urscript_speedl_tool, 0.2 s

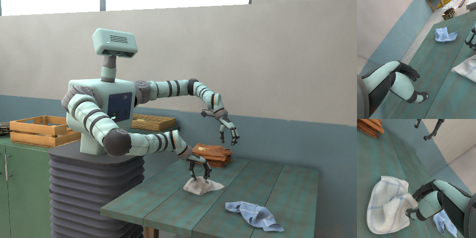R 102 460 1322, 14 99 3, 97 -14 18, 31, tips 12 18 104, 18 61 106, 4 61 105. L 236 346 1488, 0 100 0, -74 0 68, 40, tips 13 -13 104, 18 -65 106, 4 -66 105. Base. Camera 1324, 0 16 99, 100 -3 0

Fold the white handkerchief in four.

speedl(in_tool([0.001, -0.004, -0.033, 0.07, -0.01, 0.00]), a=5) # right
rq_move(157) # right
set_thumb([0.000, 0.000, 0.000]) # right
set_index([0.000, 0.000, 0.000]) # right
set_middle([0.000, 0.000, 0.000]) # right
speedl(in_tool([0.000, 0.000, 0.000, 0.00, 0.00, 0.00]), a=5) # left
rq_move(128) # left
set_thumb([0.000, 0.000, 0.000]) # left
set_index([0.000, 0.000, 0.000]) # left
set_middle([0.000, 0.000, 0.000]) # left
set_base([0.000, 0.000, 0.00])
